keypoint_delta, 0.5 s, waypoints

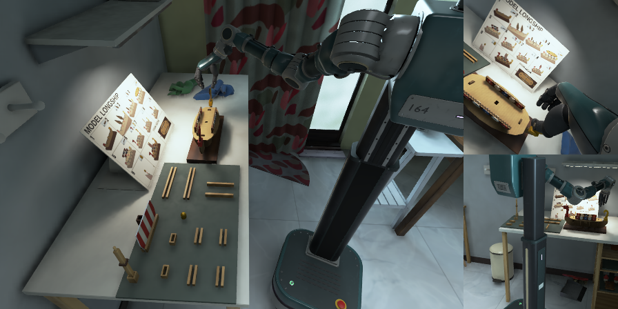R -101 479 991, 0 100 -5, -100 0 -7, 28, tips 16 26 125, 21 69 125, 4 69 125, -12 72 121, -27 73 109. Base. Camera 695, 1 67 75, 100 -1 0

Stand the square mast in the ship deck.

R462497308504501501495501504t499499500i500499500m500500500r500497500l500498500 B500500500
